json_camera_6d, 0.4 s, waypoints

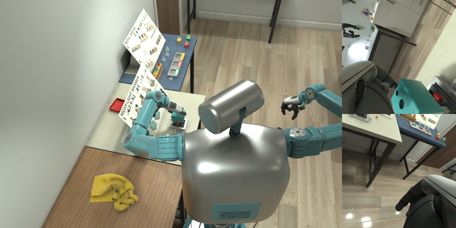R 619 6 1542, 11 78 62, -55 -47 69, 25, tips 15 19 124, 15 75 126, 6 43 74. L 39 -6 1696, 16 25 95, -97 -16 20, 42, tips 15 -9 125, 15 -89 126, 6 -44 63. Base. Camera 1419, -6 -63 -77
{"right": {"position": [0.619, 0.006, 1.542], "rotation": [-0.825, 0.421, -0.377, -0.553, -0.468, 0.690], "gripper": 0.025, "thumb": [0.015, 0.019, 0.124], "index": [0.015, 0.075, 0.126], "middle": [0.006, 0.043, 0.074]}, "left": {"position": [0.039, -0.006, 1.696], "rotation": [-0.205, 0.954, -0.221, -0.966, -0.161, 0.201], "gripper": 0.042, "thumb": [0.015, -0.009, 0.125], "index": [0.015, -0.089, 0.126], "middle": [0.006, -0.044, 0.063]}, "base": [0.000, 0.000, 0.000]}

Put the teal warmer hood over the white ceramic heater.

{"right": {"position": [0.619, 0.006, 1.542], "rotation": [-0.825, 0.421, -0.377, -0.553, -0.468, 0.690], "gripper": 0.024, "thumb": [0.015, 0.019, 0.124], "index": [0.015, 0.074, 0.125], "middle": [0.006, 0.043, 0.074]}, "left": {"position": [0.040, 0.001, 1.704], "rotation": [-0.206, 0.953, -0.220, -0.966, -0.162, 0.201], "gripper": 0.027, "thumb": [0.017, -0.025, 0.123], "index": [0.016, -0.072, 0.126], "middle": [0.006, -0.045, 0.062]}, "base": [0.000, 0.000, 0.000]}
